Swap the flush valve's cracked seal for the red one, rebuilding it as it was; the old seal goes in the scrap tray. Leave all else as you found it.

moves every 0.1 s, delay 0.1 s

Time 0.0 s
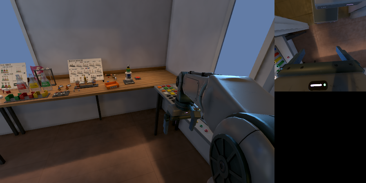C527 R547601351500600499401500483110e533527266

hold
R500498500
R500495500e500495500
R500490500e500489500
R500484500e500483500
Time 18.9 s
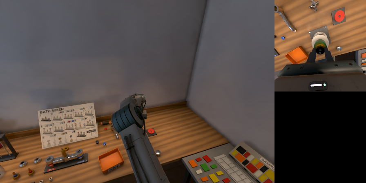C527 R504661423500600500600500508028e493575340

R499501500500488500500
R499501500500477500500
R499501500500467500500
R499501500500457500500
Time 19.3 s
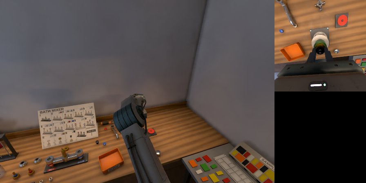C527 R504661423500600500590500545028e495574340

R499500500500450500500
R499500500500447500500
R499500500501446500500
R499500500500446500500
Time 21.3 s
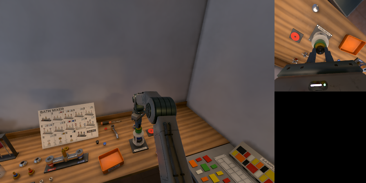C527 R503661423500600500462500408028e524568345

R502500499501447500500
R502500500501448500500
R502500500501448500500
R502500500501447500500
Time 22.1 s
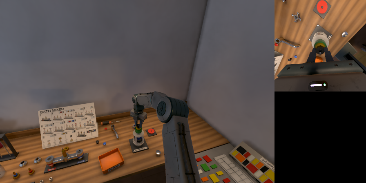C527 R503661423500600500596500473028e536571348

R502500501501449500500
R502500501501458500500
R502500501501469500500
R502500501501483500500
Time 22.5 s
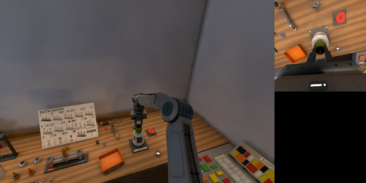C527 R503661423500600500596500528028e540573349

hold
hold
R502500501500500500515
hold
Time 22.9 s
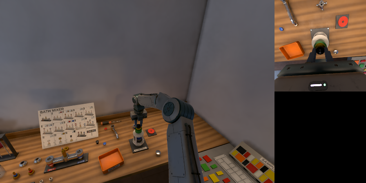C527 R503660423500600500595500531043e541573349

hold
hold
R499501499500503500500
R499501499500512500500
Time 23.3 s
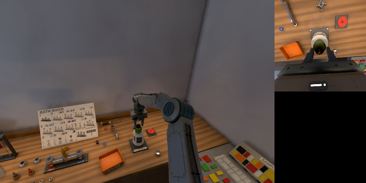C527 R503660423500600500596500527043e541573349

R500501500500524500500
R500501500500537500500
R500501500500547500500
R499501500500552500500
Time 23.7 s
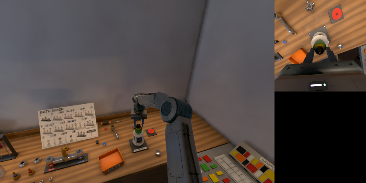C527 R503660423500600500598500478043e537571348

R499501500500553500500
R500501500500553500500
R500501500500553500500
R500501500500553500500
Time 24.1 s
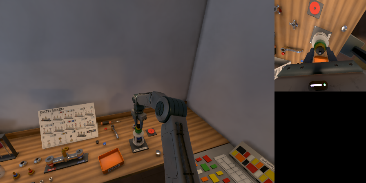C527 R503660423500600500544500410043e531569347

R500501500500553500500
R500501500500553500500
R500501500500553500500
R500501499500553500500
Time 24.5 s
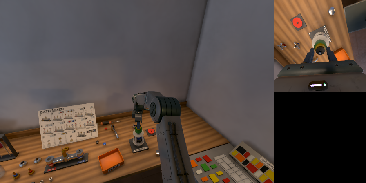C527 R503660423500600500476500403043e525568345

R500500499500553501500
R500500500500553501500
R500501500499553500500
R499502500499553500500
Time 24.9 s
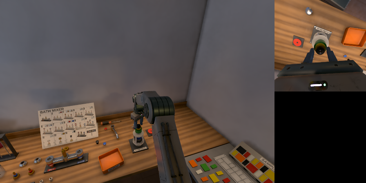C527 R503660423500600500409500458043e519567344

R499501500500553500500
R500501500500553500500
R500501500500553500500
R500501500500552500500
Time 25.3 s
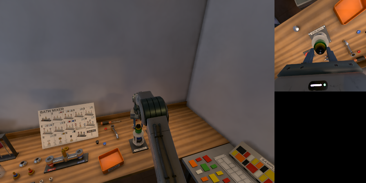C527 R503660423500600500403500526043e513567343

R500501499500552500500
R500501499500553501500
R500501500500553501500
R500501500500553500500
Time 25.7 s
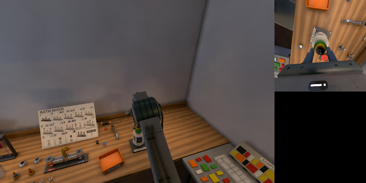C527 R503660423500600500451500587043e508568342

R499502500500553500500
R500502500500553500500
R500501500500553500500
R500500500500553501500
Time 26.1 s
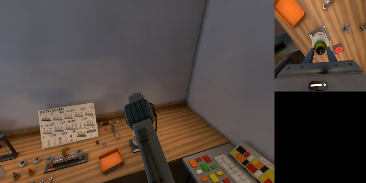C527 R503660423500600500528500596043e502570341

R500501500500553501500
R500502500499553500500
R500501500499551500500
R500501500500546500500
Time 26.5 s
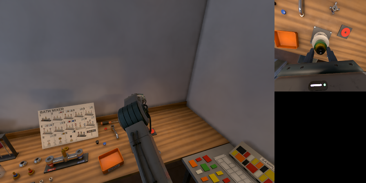C527 R503660423500600500591500541043e497573341

R501501500500538500500
R500501500500526500500
R500501500500515500500
R500501499500507500500
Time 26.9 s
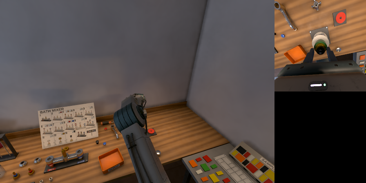C527 R503660423500600500600500508043e494574340

hold
R500501500
R500501500500499500477
hold
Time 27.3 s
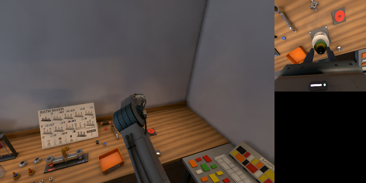C527 R504660423500600500600500507029e494574340

R498501500500500500500
hold
R499501500500498500500e497502500
R499501500500488500500
R499501500500476500500
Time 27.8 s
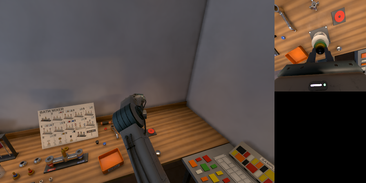C527 R504660423500600500598500518029e493574340

R499501500500462500500
R499501500500451500500
R499501500500446500500
R499501500500445500500
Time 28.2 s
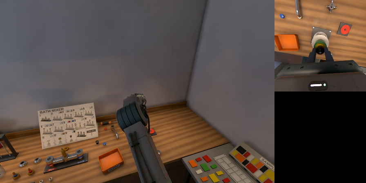C527 R504660423500600500570500572029e498572341

R499501500501445500500
R499501500501445500500
R499501500500445500500
R499501500500445500500
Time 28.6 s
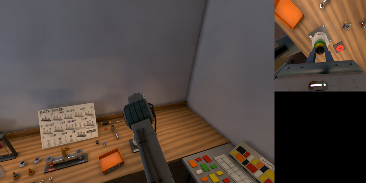C527 R504660423500600500496500600029e504570342

R499501499500445500500
R499501499500445500500
R499501499500445500500
R499500499500445501500
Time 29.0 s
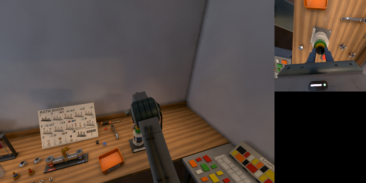C527 R503660423501600500424501565029e510568342

R499500499500445501500
R499500499500445500500
R500500499500445500500
R500500499500445500500
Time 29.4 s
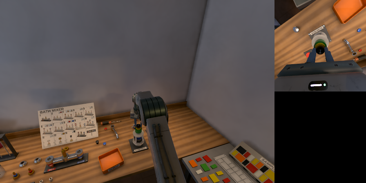C527 R503660423500600500401500490029e516567343

R500500499500445500500
R500500499500446500500
R501500499500446500500
R501500499500446500500
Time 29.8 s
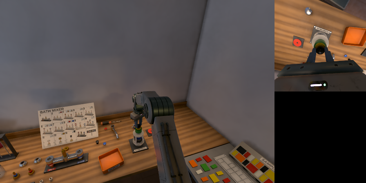C527 R503660423500600500439500421029e522567345

R501500499500446500500
R501500499500446500500
R502500500501445500500
R502500500501445500500
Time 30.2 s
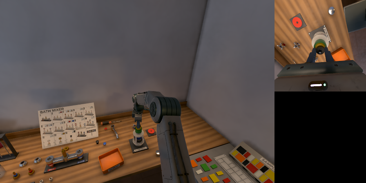C527 R503660423500600500526500404029e529568346

R502500500501446500500
R502500500501446500500
R502500500501446500500
R502500500501446500500
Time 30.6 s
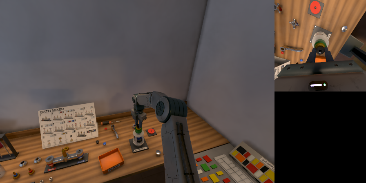C527 R503660423500600500583500444029e535570347

R502500500501446500500
R502500500501448500500
R502500501501457500500
R502500501500468500500
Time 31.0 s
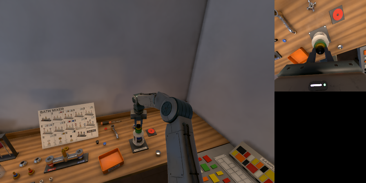C527 R503660423500600500599500515029e540572348

R501500500500483500500
R501500500500494500500
hold
hold
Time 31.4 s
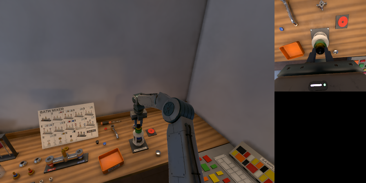C527 R503660423500600500595500531029e541573349

R502500500500501500514
hold
hold
hold
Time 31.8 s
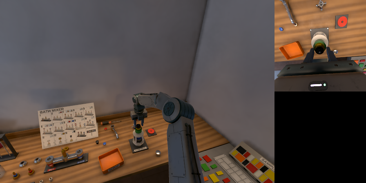C527 R503660423500600500595500530043e541573349

R499502500500502500500
R499502500500512500500
R500501500500524501500
R500500500500537501500
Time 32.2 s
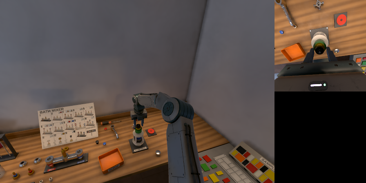C527 R503660423500600500599500512043e540572348

R500501500500547500500
R499501500500552500500
R499501500500553500500
R500501500499553500500
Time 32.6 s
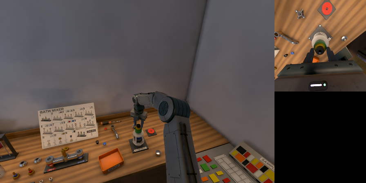C527 R503660423500600501581500442043e534569347

R500501500499553500500
R500500500500553500500
R500500499500553500500
R500501500500553500500
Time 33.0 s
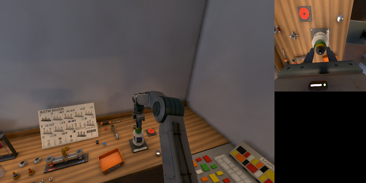C527 R503660423500600500506500400043e528568346

R500502500500553500500
R500501500500553500500
R500500500499553500500
R499501500499553500500
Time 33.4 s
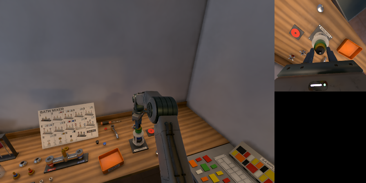C527 R503660423500600500433500426043e522567345

R499502500500553500500
R500501499500553500500
R500500499500553501500
R500501500500553501500
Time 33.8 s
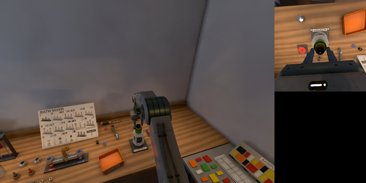C527 R503660423500600500401500487043e517567344

R500501500500552500500
R500501500500552500500
R500501500500553500500
R500502500499553500500
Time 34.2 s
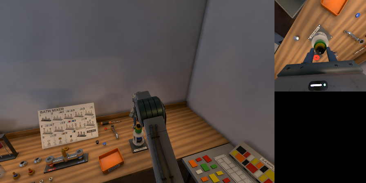C527 R503660423500600500421500561043e511567342

R499501500499553500500
R500501500500553500500
R500501499500553500500
R500502499500553500500
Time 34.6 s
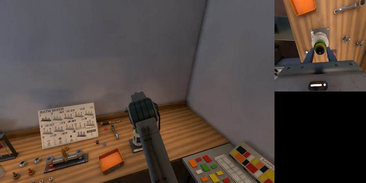C527 R503660423500600500498500600043e505569342

R500502500500553500500
R500501500500553500500
R500501500500553500500
R500501500500553500500
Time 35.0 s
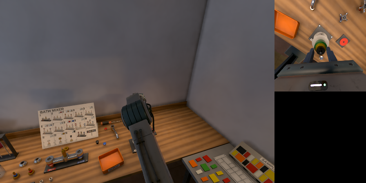C527 R503660423500600500570500571043e499571341

R500501500500551500500
R500501500500545500500e486507498
R500501500500538500500
R499501500500526500500
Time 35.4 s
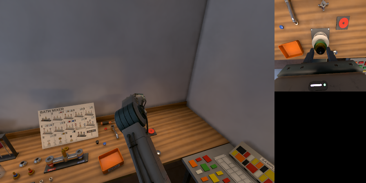C527 R503660423500600500598500521043e494574340

R500501500500515500500
R501501500500507500500
hold
hold
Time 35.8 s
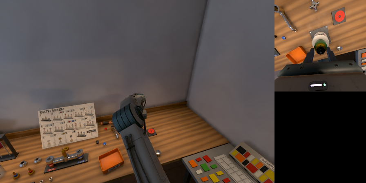C527 R503660423500600500600500507043e493575340

R500501500500500500477
hold
hold
hold
R499501500500498500500
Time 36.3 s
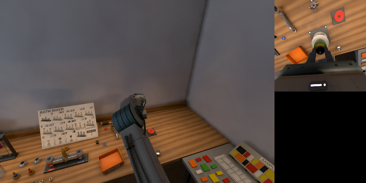C527 R504660423500600500600500506029e493575340

R499501500500488500500
R499501500500475500500
R499501500500461500500
R499501500500451500500
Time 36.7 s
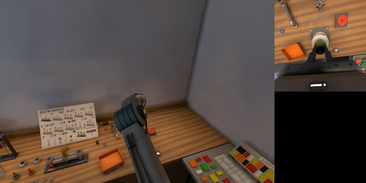C527 R503660423500600500592500539029e495573340

R499501500501446500500
R499501500501445500500
R499501500500445500500
R499501500500445500500
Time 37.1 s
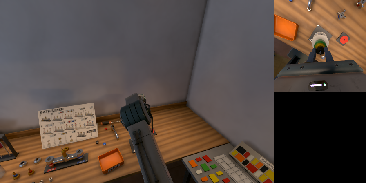C527 R504660423500600500526500597028e501571341

R499501500500445500500
R499501500500445500500
R499501499500445500500
R499501499500445501500
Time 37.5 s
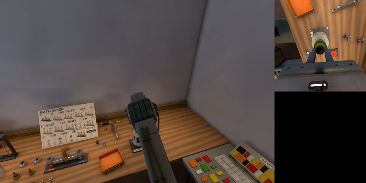C527 R504660423501600500457500590029e507568342

R499500499500445501500
R499500499500445500500
R499500499500445500500
R500500499500445500500
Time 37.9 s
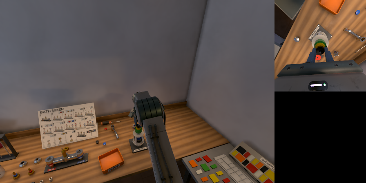C527 R503660423500600500405500530029e513567343

R500500499500445500500
R500500499500445500500
R500500499500445500500
R500500499500445499500
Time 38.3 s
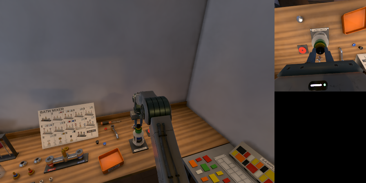C527 R503660423500600500413500451029e520567344

R501500499500446499500
R501500499500446500500
R501500499501446500500
R501500499501445500500
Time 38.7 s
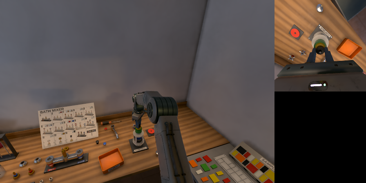C527 R503660423500600500486500401029e526568345

R501500500501445500500
R501500500501446500500
R502500500501446500500
R502499500501446500500
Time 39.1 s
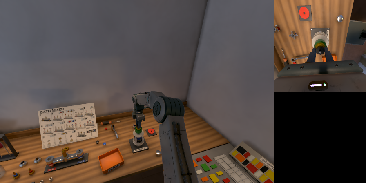C527 R503660423500600500562500422028e532569347

R502499500501446500500
R502499500501446500500
R502498500501446500500
R502498500501448500500
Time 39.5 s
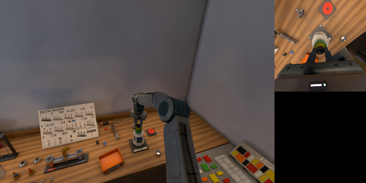C527 R503660423500600500598500481028e538571348

R502499500500457500500
R502501500500468500500
R501501500500482500500
hold
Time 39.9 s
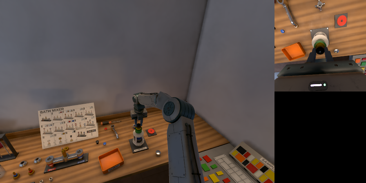C527 R503659423500600500595500531028e541572349

hold
R501491500500503500500
R501480499500507500500
R499473494500516500500
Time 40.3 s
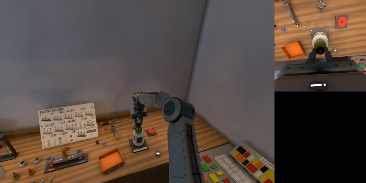C527 R503655423499600500596501527028e541570347

R496475487500525500500
R492488477499535500500
R490504470499543500500
R490517469499548500500
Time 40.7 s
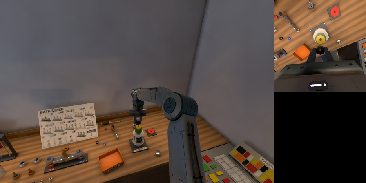C527 R501649414500600500597500478028e538561340

R491524471499551500500
R492529475500553500500
R492531477500553500500
R493533480499553500500
